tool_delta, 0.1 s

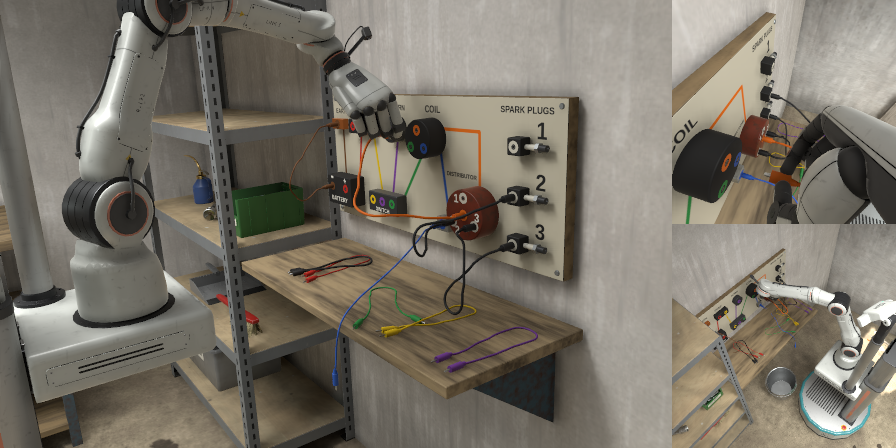R 110 184 1395, 28 90 33, 47 17 -87, 0, tips 24 51 153, 26 80 156, 9 64 89, -14 60 80, -31 59 73. Base. Camera 1315, -2 26 97, 100 7 0

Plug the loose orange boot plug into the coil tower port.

R513498505500500500500t503522488i505478486m500500500r500500500l501500500 B500500500
